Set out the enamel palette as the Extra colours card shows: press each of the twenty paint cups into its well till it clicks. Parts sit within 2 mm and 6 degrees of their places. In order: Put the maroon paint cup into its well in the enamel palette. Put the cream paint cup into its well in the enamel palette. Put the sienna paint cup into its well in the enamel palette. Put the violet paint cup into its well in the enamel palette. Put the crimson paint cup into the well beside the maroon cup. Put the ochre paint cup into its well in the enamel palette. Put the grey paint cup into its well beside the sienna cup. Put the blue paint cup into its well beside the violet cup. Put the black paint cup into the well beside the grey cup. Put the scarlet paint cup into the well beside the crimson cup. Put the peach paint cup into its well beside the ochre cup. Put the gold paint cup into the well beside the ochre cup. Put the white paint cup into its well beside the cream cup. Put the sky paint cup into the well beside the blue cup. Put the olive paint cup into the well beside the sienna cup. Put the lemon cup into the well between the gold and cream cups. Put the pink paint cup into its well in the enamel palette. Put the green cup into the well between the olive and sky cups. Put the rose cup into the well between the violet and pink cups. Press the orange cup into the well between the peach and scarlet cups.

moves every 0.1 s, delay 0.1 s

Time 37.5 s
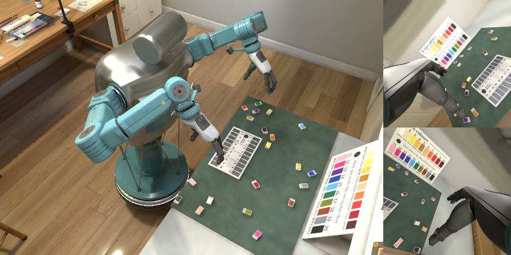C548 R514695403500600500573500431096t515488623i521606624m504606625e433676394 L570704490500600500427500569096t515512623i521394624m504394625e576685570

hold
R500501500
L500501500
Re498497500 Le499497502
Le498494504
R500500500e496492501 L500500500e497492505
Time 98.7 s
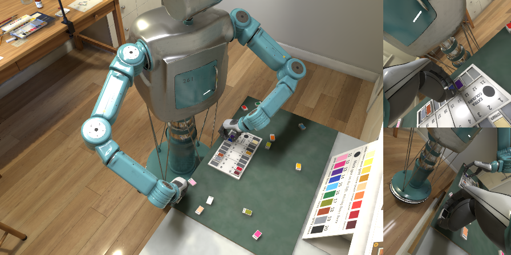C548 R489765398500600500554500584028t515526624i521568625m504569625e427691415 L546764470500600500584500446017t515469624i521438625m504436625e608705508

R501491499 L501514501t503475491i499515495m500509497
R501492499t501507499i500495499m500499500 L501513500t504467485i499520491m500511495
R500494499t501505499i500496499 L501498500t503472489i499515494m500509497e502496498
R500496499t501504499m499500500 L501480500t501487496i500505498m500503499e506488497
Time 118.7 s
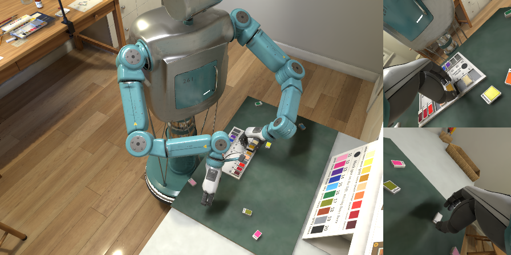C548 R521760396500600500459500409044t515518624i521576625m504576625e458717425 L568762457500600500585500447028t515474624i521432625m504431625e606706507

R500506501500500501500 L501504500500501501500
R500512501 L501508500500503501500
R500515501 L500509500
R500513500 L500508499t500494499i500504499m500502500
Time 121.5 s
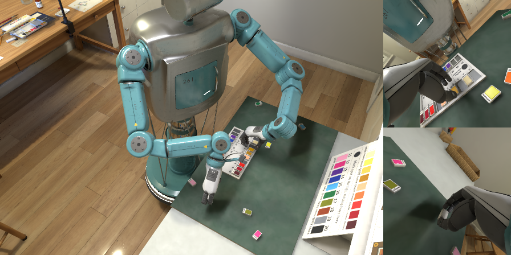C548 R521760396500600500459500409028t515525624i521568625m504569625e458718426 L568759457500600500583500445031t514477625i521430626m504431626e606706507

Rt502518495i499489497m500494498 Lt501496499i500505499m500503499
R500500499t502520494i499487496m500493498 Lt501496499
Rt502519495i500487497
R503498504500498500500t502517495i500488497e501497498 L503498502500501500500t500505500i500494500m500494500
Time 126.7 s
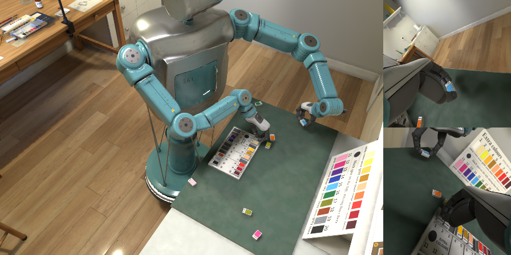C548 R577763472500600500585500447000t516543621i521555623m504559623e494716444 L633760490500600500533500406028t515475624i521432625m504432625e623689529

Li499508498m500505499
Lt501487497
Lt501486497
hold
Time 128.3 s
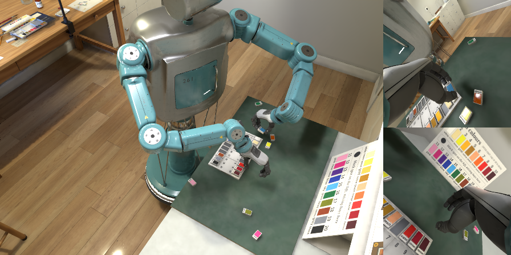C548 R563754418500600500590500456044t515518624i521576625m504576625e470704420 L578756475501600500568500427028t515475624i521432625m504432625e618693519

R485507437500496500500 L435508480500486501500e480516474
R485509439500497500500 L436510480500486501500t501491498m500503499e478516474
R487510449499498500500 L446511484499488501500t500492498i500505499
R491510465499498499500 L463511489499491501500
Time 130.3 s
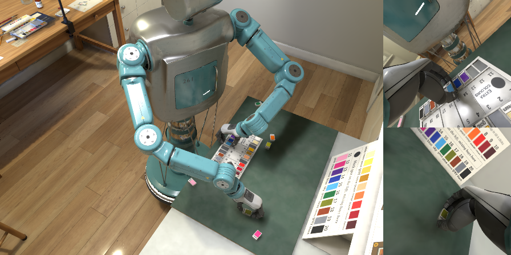C548 R555768385499600500593501462034t515523624i521571625m504572625e467704418 L544766465499600500584500446031t515477624i521431625m504431625e604705504

Rt501509498i500495499m500497499 L500492500t500502500i500494500
Rt502521494i500487497m500494498 L500485500t500496500i500502500m500503500
Rt503530489i500482494m500491497 L500488500t500490500i500510500m500509500
Rt502526491i499483495 Lt500489500i500511500m500510500
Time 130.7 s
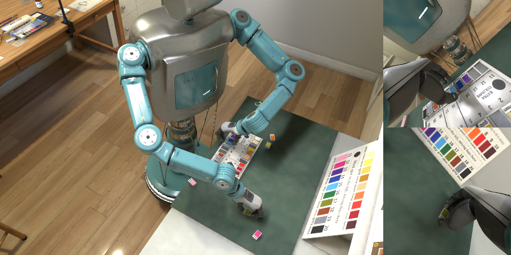C548 R554768385499600500593501462027t515527624i521569625m504569625e467704419 L544762465499600500584500445034t515478624i521428625m504429625e605704504

Rt502524492i499483495 L500501500t500495500i500505500m500505500
Rt502522493i499484495 L500502500i500501500m500501500
R500498500t502519495i500487497m501492498 L500502500t501492498i500506499m500503499
R500495500t501516495i500489497m501494498 L500503500t500499500i500502500m500502500
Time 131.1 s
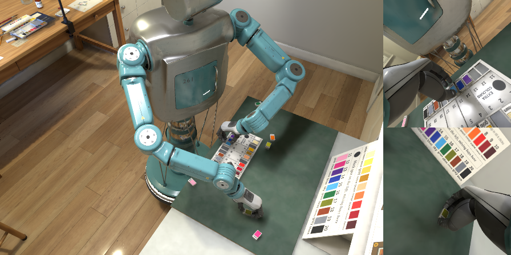C548 R554768385499600500593501462026t515527624i521569625m504569625e467704419 L544762465499600500584500446019t515470624i521436625m504436625e605704504

R500492500t501513497i500491498m501495499 L500507500t501493498i500505499m500503499
R500491500t501511498i500493499m500496499 L500511500t501484495i499510497m500506498
R500490500t501509498i500494499 L500512500t500502501i500499501m500499501
R501490500t501509498m500497499 L500515500t499504501i500498501m500498501
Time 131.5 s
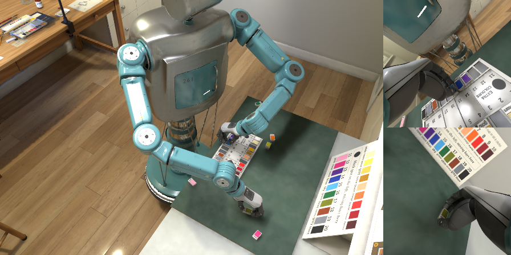C548 R554765385499600500593501462027t515526624i521569625m504569625e466703418 L543764465499600500584501445002t516460622i521444624m504441623e605705504

R501491499t501507498i500495499m500498499 L502514499t499504501i500497501m500498501
R501492499t500506499i500496499 L502511500t499502501i500498501
R500495499t500505499 L502494500t499505502i500496502m500496502e503493499
R501496499t501508498i499495499m500497499 L502477500t499510503i500492502m500493502
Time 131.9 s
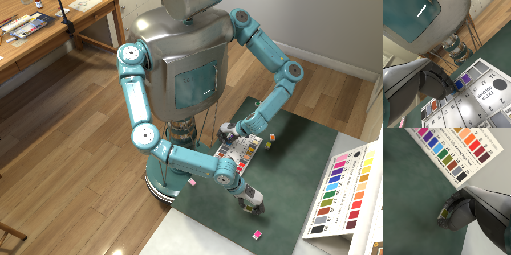C548 R554761385499600500593501462028t515526624i521569625m504569625e465701417 L543765465499600500584501445000t516459621i521445623m504442623e604705504

Rt501511497i499494498m500496499 L501476500t499512502i500490501m500493501
Rt501512497i499493498 Lm500495501
Rt501512497i500492498 L500498500t500506501
Rt501515497i500490498m500495499
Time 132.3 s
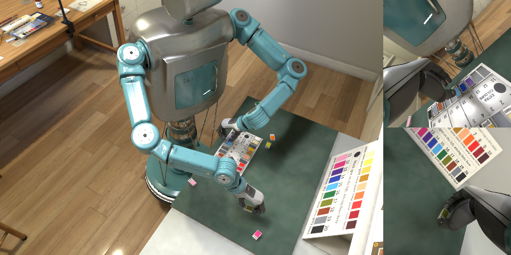C548 R555760385499600500593501462028t515526624i521569625m504569625e465700417 L544758465499600499584500446021t515471624i521435625m504434625e606701503

Rt501516496m500494498 Lt500501500
R498499505500500499500i500489497 L503499500500497500500t500505500i500495501m500495500
R496496512500501499500t501514497i500491498 L507498499500492499500t500510500i500490501m500490500
R493494525500502499500t501511497i500492498m500496499e482500496 L516497499500483499500i500491500
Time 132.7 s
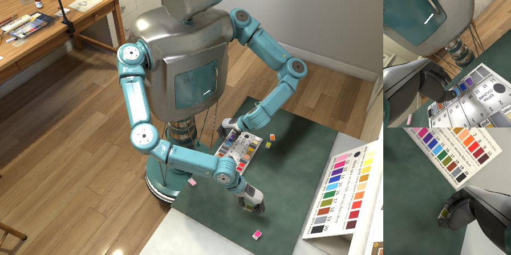C548 R554760386500600500593500462027t515527624i521568625m504569625e465701417 L545758465500600500586500448028t515475624i521431625m504432626e607701504

R489494542500503500500t501510498i499494499e477502496 L526496499500472500500
R486495554500504500500t501509498i499495499m500497499e477506499 L534497500500463500500
R485496559500504500500t501508498 L537498499500459500500
R484498561501504500500t501507498i500495499 L538499498500459500500
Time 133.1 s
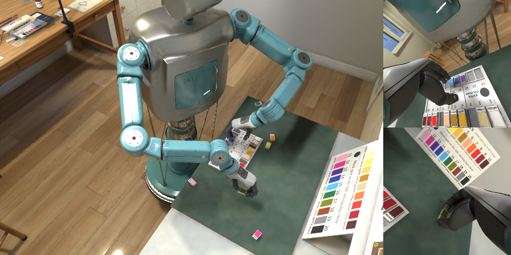C548 R550757404501600499591499458028t515526624i521569625m504569625e456702416 L556756465501600500599499489043t515482625i521424625m504424626e615699516

R484501561501504500500t500506499i500496499 L538501499500459500500
R484503561501504501500t500507499i500495499 L538502499500459500500
R484505561500504501500t501511498i500493498e502518511 L538503499500459500500e510489539
R485507560500504501500e506520513 L537504499499459500500e507489535
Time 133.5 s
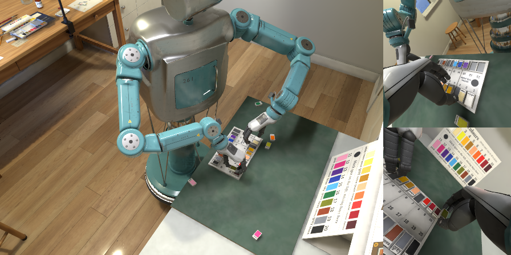C548 R543758430501600500588499452028t515525624i521568625m504569625e451709419 L572757464500600500588499547043t515483625i521424625m504424626e622697535

R485510558500504500500m500496499e509523516 L536506499499460500500
R488510549501504500500t500510498i500494499e509521516 L530506499500466500500
R492509533 L521505499500477500500
R495506518500501501500t500509498m500497499 L512504499500487500500
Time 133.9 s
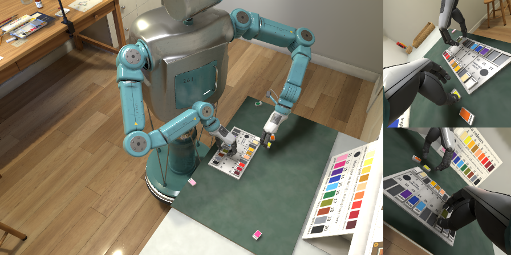C548 R538761451501600500585499448028t515526624i521568625m504568625e454718425 L585758463500600500556500583043t515483625i521424625m504424626e624693547

Ri500495499
R500501502t501507498i500496499
Rt501506499m501498500
Ri499497499
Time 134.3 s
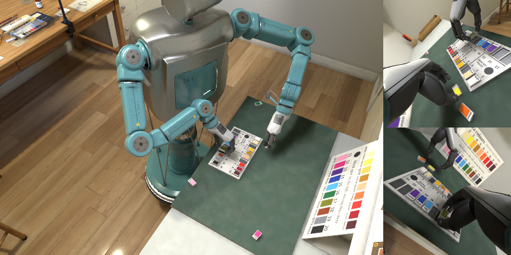C548 R537762455500600500585500447028t515526624i521568625m504569625e455720427 L588759463500600500546500589043t515483625i521424625m504424626e624693549

R500501499t500509498i499495499m500497499 L500501500t500498500i500502500m500502500
R501504499 L500507501t500494499i500503500m500502499
R501508499 L499514501t500498500i500502500m500502500
R501509500 L499516500
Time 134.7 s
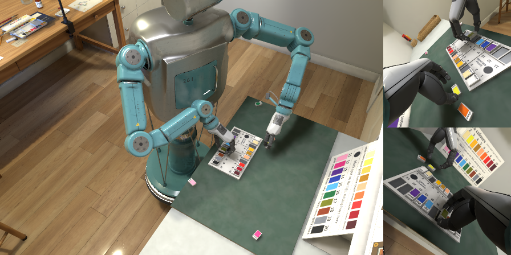C548 R537763455500600500585500447028t515526624i521569625m504569625e455720427 L588760463500600500546500589040t515481624i521426625m504425625e624694549

R500508500t500506499i500496499m500498500 L500514500
R500505500t500502500i500499500m500499500 L500511500
R500503500t500499500i500501500m500501500 L500508500t500497500i500502500m500503500
Rt500499500i500502500m500501500 L500505500t500495500i500504500m500505500
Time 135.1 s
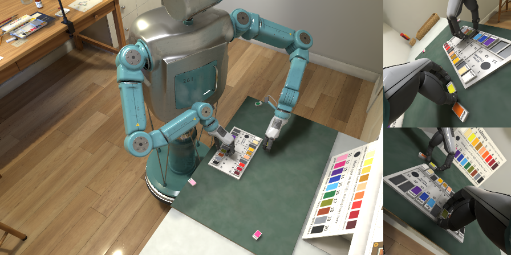C548 R538766455500600500585500447029t515525625i521569625m504569625e455721428 L587767463500600500546500589039t515480625i521426625m504426626e623696548

Rt500498500i500502500m500502500 L500503500t500495500i500504500m500505500
Rt500498500i500503500m500503500 Lt500496500i500504500
R500499500t500496500i500504500m500504500 Lt501491498i500505499m500503499
R500492500t500496500i500503500 Lt502481495i500511498m500506498
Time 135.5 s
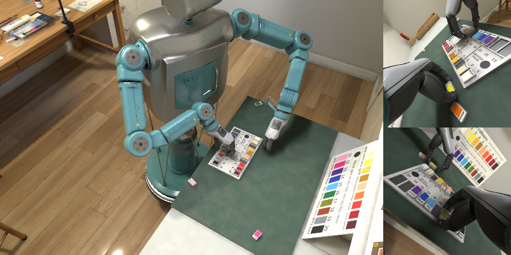C548 R538767455500600500585500447034t515523625i521572625m504571625e455721428 L587768463500600500546500589030t515476625i521431625m504431626e623697548

R500485500t501504500i500497500m500497500 Lt502476492i500514496m500508497
R500488500t501506500i500490500m500490500 Lt501480494i500512496
Ri500489500m500489500 Lt501483495
R500501500t500505500i500495500m500495500 Lt501485496i499510497
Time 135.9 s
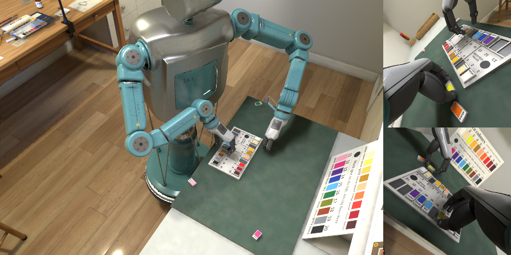C548 R538762455500600500585500447027t515525625i521568625m504567625e455720428 L587768463500600500546500589026t515473624i521432625m504431625e623697548

Rt500505500i500496500m500496500 Lt501486496i499509498m500507498
R500502500 L500498500t501486497
R500503500t500503499i500497499m500498499 L500495500t501487497m500506499
R500507500t501513496i500490497m501495498 L500493500
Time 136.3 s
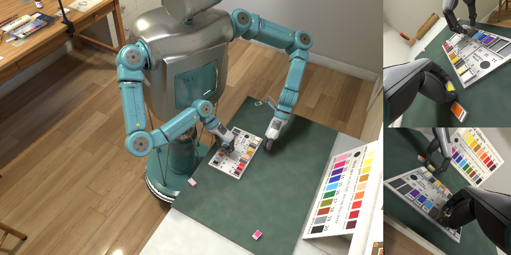C548 R538763455500600500585500447017t515530625i521562625m504562625e455721428 L587767463500600500546500589027t515474624i521432625m504432625e623697548

R500511500t500501500i501500500m501500500 L500491500t500487497i500508499m501505499
R500513500m500501501 L500490500t500489498i500506499
R499516500t500499501i500502501m500501501 L501490500t500491498i500505499m501504499
R498517499t500506498i500497499m500499500 L501491499t500493499i500504499m500503499
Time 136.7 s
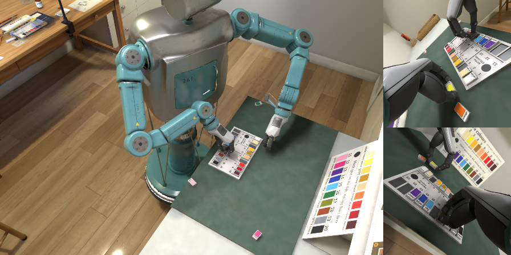C548 R538765455501600500585499447008t515535623i521558624m504559624e455721428 L587763463500600500546500589027t515474624i521432625m504432626e623695548

R498513499t501508498i500495499e499501500 L501492499500500501500t500495499i500502499m500502499
R498496499t501505499i500499500m500501501e503496496 L500495499t500496499i500502500
R498479499t500497501i500505501m500505502e506492493 L501497499t500497499i500501500
R500476500t499489502i500511501m500508501 Lt500496499i500502500
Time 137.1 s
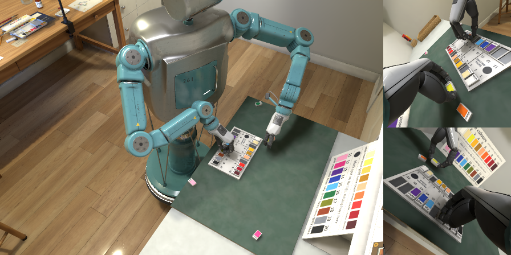C548 R538763455500600500585500447002t516540622i521555624m504559624e455721428 L587761463500600500546500589029t515475624i521431625m504432626e624694549

R500487501t499488502i500510501m500507501 L500498500t500494499i500503499
Lt500491499i500505499m500503499
Lt500490498m500504499
Li500505499
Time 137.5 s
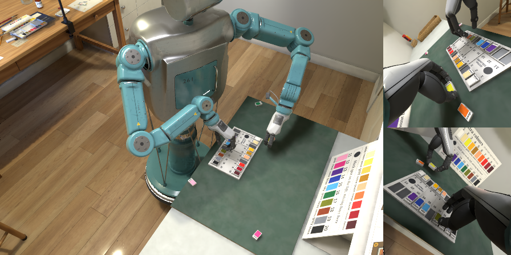C548 R538758455500600500585500447023t515528624i521566625m504566625e457719426 L588760463500600500546500589028t515475625i521432625m504432625e624694549

R498499498t500495500i500505500m500505500 L499500500500502500500t500492498i500504499
R494497494500501500500t500490500i500510500m500510500 L497500500500507500500t500495499i500503499m500503499
R488496486500503500500 L494500500500517500500t500496499
R481496476500506500500 L490500499500529500500i500502499
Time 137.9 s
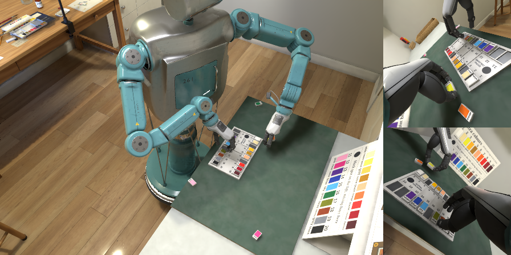C548 R536757454500600500584500446036t515522624i521573625m504573625e455718426 L587760463500600500552500585028t515475624i521432625m504432626e624694548

R475497470500507500500 L487500499500537500500t501495499i500503500
R472498468500508500500 L485500499500540500500t501491498i500504499m500504499
R472499467500508501500e464485493 L485501499500541500500t501488498i500506499m500505499
R472500467500508501500e464483494 L485501498500541500500t501489498
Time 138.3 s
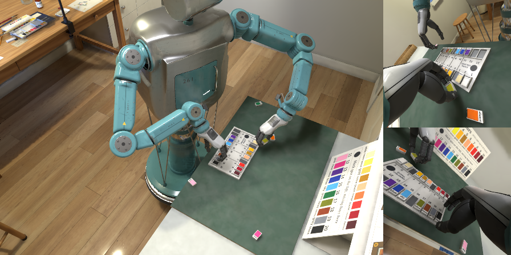C548 R525756441500600500578500438044t515518624i521576625m504576625e443715423 L581760463500600500588500547028t515475624i521432625m504432625e623696540

R472502466500508500500e463484497 L486502498500541500500m500504499
R471504467500508500500e464485500 L486503499500542500500t500492498i499504499
R472505468500508500500 L486503499500541500500t500494499i500503500m500503499
R473506468500508500500 L486503499500540499500t500496499i500502500m500502499e485500461
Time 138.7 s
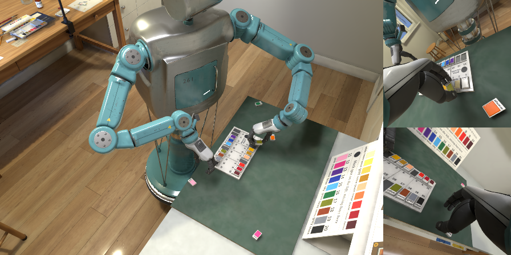C548 R513757427500600500570500429044t515518624i521576625m504576625e427708422 L575761462499600500599500489028t515475624i521432625m504432626e619699524

R477507473500507500500 L488503499500533499500t500497499
R484506481 L492503499500523500500i500502499
R492505490500502500500 L496503500500512500500t500497499i500501499
L499501500500505500500t500495499i500502499
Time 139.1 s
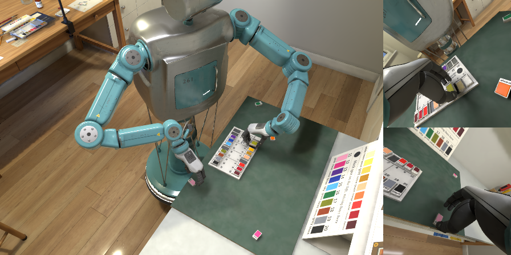C548 R505759418500600500565500424044t515518624i521576625m504576625e417703424 L571762462500600500586500449029t515476624i521432625m504432625e613699511

Lt500491498i500505499m500503499
R500500500 L500500500t501485497i499508498m500505498
Lt501481496i499511498m500507498
R499501500 L500501500t501482496
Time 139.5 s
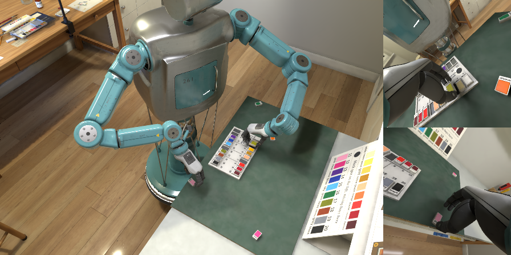C548 R504760417500600500564500423044t515518624i521576625m504576625e416703424 L571762462500600500585500447027t515474624i521432625m504432625e612699510

R499506501 L500504500500501499500t501485496i500510498
R499512501500501501500 L500508500500503499500t500489497i500507498m501505498
R499514501 L500509500t500492498i500505499m501504499
R499513501 L500508500t500494499i500503499m500502499
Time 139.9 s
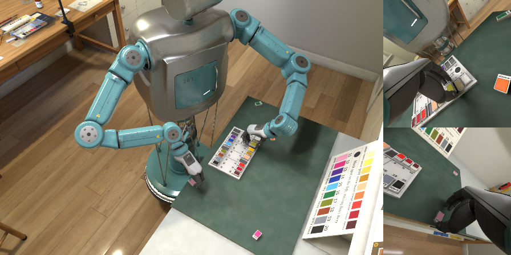C548 R504763418499600500564501423044t515518624i521576625m504576625e416704424 L571764462501600500583500445027t515474624i521432625m504432625e612700510

R500510500 L500505500t500498500i500501500m500501500
R500508500t500503500i500498500m500497500 L500503500t500499500i500499500m499500500
R500506500t500505500i500496500m500495500 Lt501500500i500499500m500499500
R500504500m500495500 L500501500t500501500i500498500m500498500
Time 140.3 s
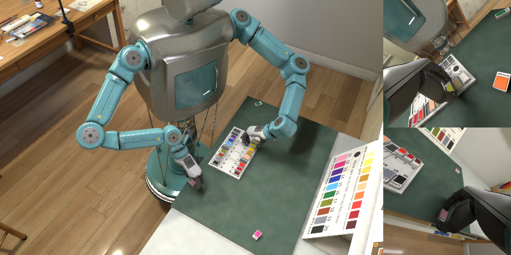C548 R504767418499600500563501423042t515519624i521576625m504575625e417706425 L571766462501600500583499445029t515476625i521431625m504432626e611701509

Rt500504500i500496500m500495500 Lt500502500i500497500m500497500
Rt500504500i500496500m500496500 L500499500t500506500i500495500m500494500
Ri500496500 L500492500m500494500
Ri500499500 L500485500t500496500i500503500m500503500
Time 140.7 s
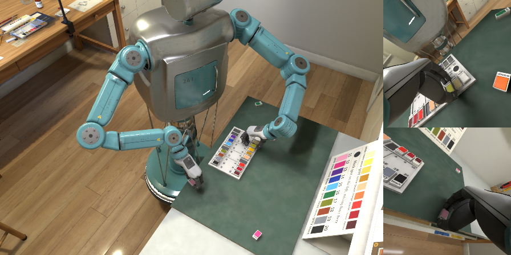C548 R504768418499600500563501423031t515524624i521570625m504569625e417707426 L571766462501600500583499445037t515479625i521427625m504427626e611701509

Rt501516496i500491498m500494498 L499488500i500511500m500511500
Rt503529490i499483495m500490496 Lt500491500i500512500m500512500
Rt503530489i499481494m500489496 L500501500t500494500i500505500m500506500
Rt502526491m500488496 L500502500t500495500i500503500m500503500
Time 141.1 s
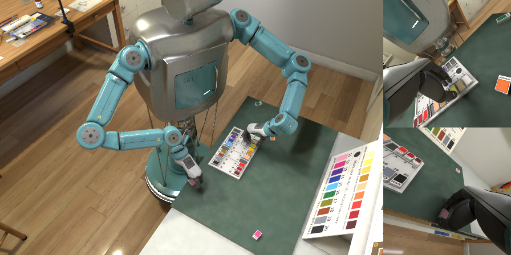C548 R504768418499600500563501423026t515527624i521569625m504568625e417707426 L570762462501600500583499445022t515473625i521436626m504436626e612699510

R500498500t502523493i500484496m500489497 L500503500t500494498i500505499m500503499
R500495500t501519494i500487496m500491497 L500503500t502480493i499515495m500508497
R500492500t501516496i500490498m501493498 L500507500t500495499i500503499m500502499
R500491500t500511497i500493498m501495498 L500511500t499503501i500496501m500498500
